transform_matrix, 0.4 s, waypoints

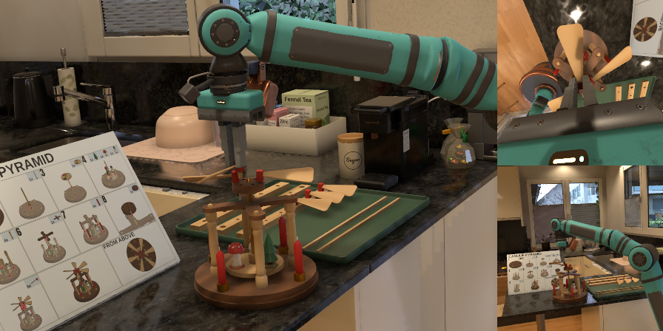R 675 350 1157, 0 -2 -100, 98 -19 0, 11. Camera 111 1480 1469, 42 -87 -25, -91 -41 -8
matrix: 0.192 0.981 -0.001 0.675 0.981 -0.192 -0.021 0.350 -0.021 0.003 -1.000 1.157; gripper: 0.011

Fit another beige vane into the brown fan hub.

matrix: 0.191 0.982 -0.002 0.676 0.981 -0.191 -0.020 0.349 -0.020 0.002 -1.000 1.156; gripper: 0.009
